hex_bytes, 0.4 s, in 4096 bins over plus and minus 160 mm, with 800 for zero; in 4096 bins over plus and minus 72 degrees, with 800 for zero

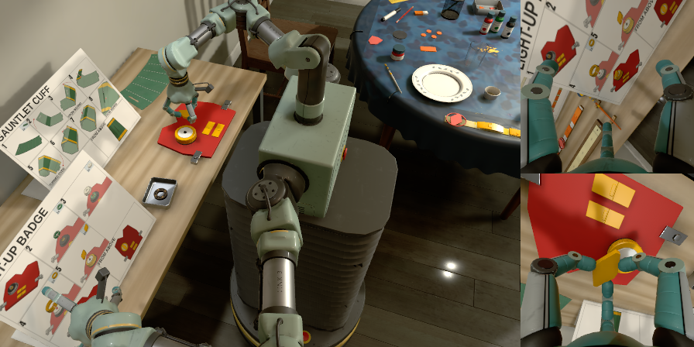R -261 1000 1043, 1 100 1, -47 1 -88, 34, tips 0 -26 132, 21 13 132, -21 13 132. L -396 891 338, -61 66 44, 73 24 64, 142, tips 0 82 147, 71 -41 147, -71 -41 147. Base. Camera 1876, -1 78 62, 100 1 0

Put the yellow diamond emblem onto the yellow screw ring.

83593F8D67FD7FB77BDCE800800800800800800800800800800800800800800800000800800800800800800800800800800800800
